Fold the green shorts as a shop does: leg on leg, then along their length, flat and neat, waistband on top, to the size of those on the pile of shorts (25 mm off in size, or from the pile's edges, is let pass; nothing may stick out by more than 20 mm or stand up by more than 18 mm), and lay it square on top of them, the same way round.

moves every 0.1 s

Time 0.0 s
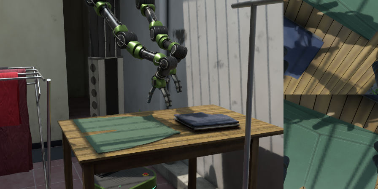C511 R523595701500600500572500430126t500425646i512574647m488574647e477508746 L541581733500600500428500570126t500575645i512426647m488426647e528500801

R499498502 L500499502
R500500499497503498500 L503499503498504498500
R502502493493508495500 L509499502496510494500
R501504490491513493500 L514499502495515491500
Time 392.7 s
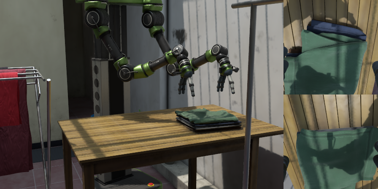C511 R562581700504600493469508595126t500425645i512574647m488574646e477557744 L621581716503600493527492404126t500575645i512426647m488426647e555556792

R490488513499501500500 L499488519
R491489511 L499489517
R492490510 L499490515
R493492509 L499491513
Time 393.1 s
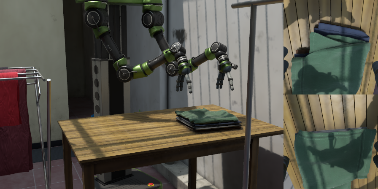C511 R559577703504600492470508595126t500425645i512574647m488574646e476558746 L621577722503600492527492404126t500575645i512426647m488426647e555557795

R494493508 L499492510
R495495506 L499494507
R496496504499500500500 L499496505
hold
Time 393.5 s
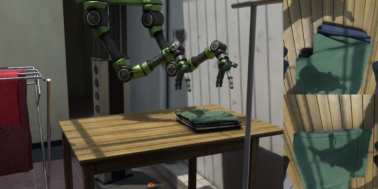C511 R558576705504600492470509595126t500425645i512574647m488574646e475559747 L621576724503600492527492404126t500575645i512426647m488426647e555557796

hold
hold
L498499500499500499500
hold
Rt500509500i500491500m500491500 Lt500491500i500508500m500509500
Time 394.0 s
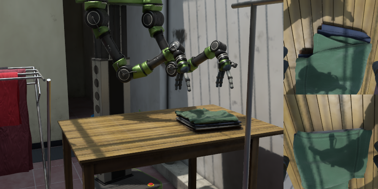C511 R558576705503600492470509595126t500425645i512574647m488574646e475559747 L621576725503600492527491404126t500575645i512426647m488426647e554558797

Rt500512500i500488500m500487500 L498499500500500500500t500488500i500512500m500512500
R500500500t500511500i500489500m500488500 L498500499t500489500i500510499m500510499
R501502501501500500500t500511500i500490500m500489500 L498502497t500489500i500509499m500509499
R502503501t500511500i500490500m500488500 L498503495501500500500t500489499i500510499m500510499
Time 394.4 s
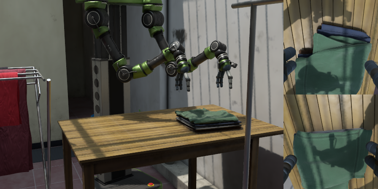C511 R558576705503600492470509595104t500439646i512560647m488559647e475559747 L621576724503600492527491404104t500561646i512440647m488440647e554558797

R502504501t500511500i500490500m500488500 L497504494501499501500t500489500i500511500m500511500
R503505501501500500500t500511500i500490500m500488500 L497505493t500489500i500512500m500512500
R503506502t500511500i500490500m500488500 L497506492t500488500i500512500m500512500
R504507502501499500500t500511500i500490500m500488500 L497506491501499500500t500488500i500512500m500512500
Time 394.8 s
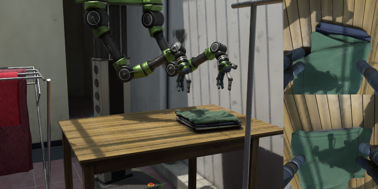C511 R559577706503600493470508595080t500451646i512549647m488546647e476558747 L621578722502600493528492404079t500549646i512452647m488452647e554557795

R505508502501499500500t500511500i500489500m500488500 L496507490t500488500i500512500m500512500
R506509502502499500500t500512500i500489500m500488500 L496509489501499501500t500488500i500512500m500512500
R506510502t500511500i500488500m500495500 L496510488501499501500t500493500i500507500m500507500
R506511502502499500500t500505500i500494500m500495500 L496510488501499501500t500492498i500506499m500506499
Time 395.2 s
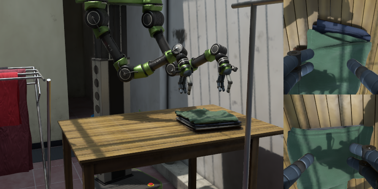C511 R562581706503600495469506595049t500467646i512535647m488532647e477558747 L620581718501600494529494404049t500533646i512467647m488467647e554556794

R506512502t500504500i500494500m500496500 L496511488502499501500t500497500i500503500m500503500
R506512503501499500500t500503499i500498499m500498499 L495512488t500494499i500505499m500505499
R506512503502500500500t500508498i500494499m500495499 L496512487501498500500t500486497i500512498m500512498
R506512503t500501500i500497500m500499500 L495512487501498500500t500498500i500502500m500502500
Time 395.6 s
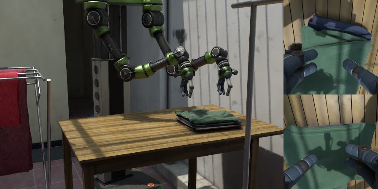C511 R564585707502600496468504595039t500472645i512529647m488528646e478557747 L619585714500600496530496405034t500525644i512474646m488474646e554556791

R506513502502499500500 L496512488t500504501
R506513502 L496513489501499501500
R505514502501499500500 L496514489501499501500t500504501i500498501
R505514502501500500500 L496514490
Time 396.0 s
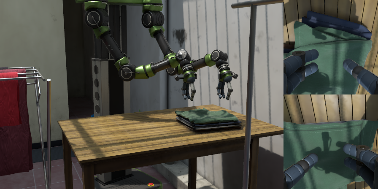C511 R567590708502600498467502595039t500472646i512527647m488528646e479557746 L618590710499600497532498405038t500528645i512473646m488473646e554555789

R504514502501500500500 L497514491501499500500
R504514502 L497514492501499500500
R503514502501499500500 L497514492
R503515501 L497513493
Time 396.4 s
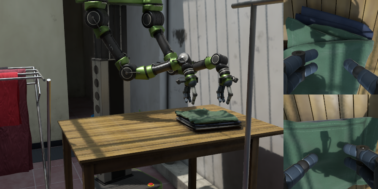C511 R569595709502600499467501594039t500471646i512527647m488528646e480556746 L617595707499600499533499406039t500529645i512472647m488473646e554554787

R502514501 L497513494
R501514501 L498514496500499500500
R500514501501500500500 L498514497
R500514501 L498513499
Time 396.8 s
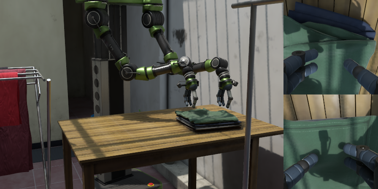C511 R570600709501600500467500594039t500471646i512527647m488528646e480556746 L617600705499600499533499406039t500529645i512472647m488473646e554553787

R500513500 L498513500500500500500
R499513500 L498513500
R499512500 L499512500
R498512500 L499511500
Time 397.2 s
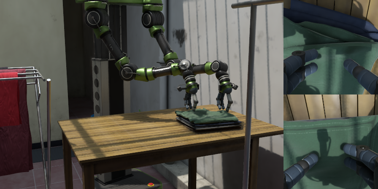C511 R570605709501600501467500594039t500471646i512527647m488528646e480556746 L617605705498600499533500406039t500529645i512472647m488473646e554554787

R499511500 L499511500
R499511500 L499510501
R498510501 L499510501
R498509501 L499508501
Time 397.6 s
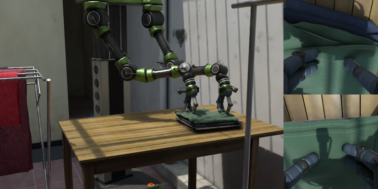C511 R570609709501600501467500594039t500471646i512527647m488528646e479556746 L617609705498600499533500406039t500529645i512472647m488473646e554554787

R499508501 L499508500
R499508500 L498507500
R499507500 L498506500
R498506500 L499505500
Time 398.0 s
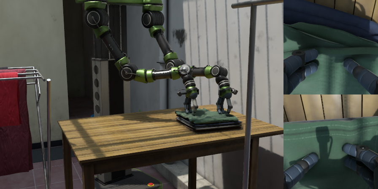C511 R570612709501600501467500594039t500471646i512527647m488528646e479556746 L617612705499600499533500406039t500529645i512472647m488473646e554554787

R498505500 L499504500
R498505500 L499503500
hold
Rt500499500i500501500 L499502501
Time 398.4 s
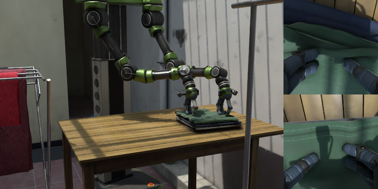C511 R570613709502600500467500594039t500472645i512527647m488527646e479556746 L617613705499600499533499406039t500529645i512472647m488473646e554553787

Lm500499501
hold
Ri500501499
hold
Rm500501501
Ri500501500
hold
Rt500498500i500501501m500501500
hold
Rt500498501
Lt500501501
Lm500498501
Lt500501500i500500499
hold
L499501500
R499501501i500501501 L499500500
R499500501 L499498500
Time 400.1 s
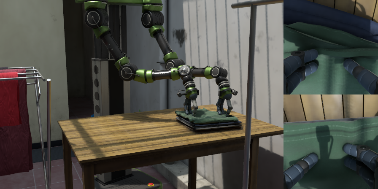C511 R570612709502600500467500594040t500471645i512528647m488528647e479556746 L617613705499600499534499406039t500529645i512472646m488472647e554553787

R499498501 L499496501
R498496500m500502500 L499494501i500500501
R498493500 L499493501
R498491500 L498491501m500499500
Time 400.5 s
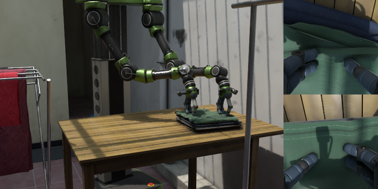C511 R570611709501600501467500594041t500471646i512528647m488528646e479557746 L617612705499600499533500406040t500529645i512472647m488471647e554554787

R499489501i500500499 L498489501m500500499
R499489501i500499499 L498488500m500501499
R499489500m500499500 L499488499
R499488496t500501500 L497488495
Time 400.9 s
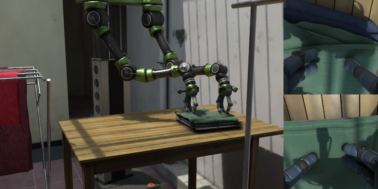C511 R570608709501600501467500594041t500470646i512528646m488529646e479556746 L617608705499600499533499406040t500529645i512472647m488472646e554554787

R499488490 L495488489500501500500
R498488481500500499500 L491488479
R498489473 L487489471500502501500
R498490467 L484490464500503501500
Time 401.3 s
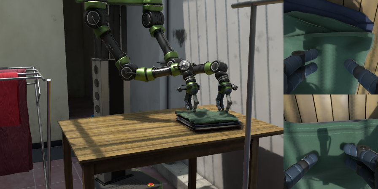C511 R570604702502600501467500594040t500471646i512528646m488528646e480556744 L614604698498600499532500405040t500529645i512472647m488472646e554551783

R499493464 L484493461
R499498463500500499500 L483497459500503500500
R498502463 L483502459
R498506464 L483506460499503500500
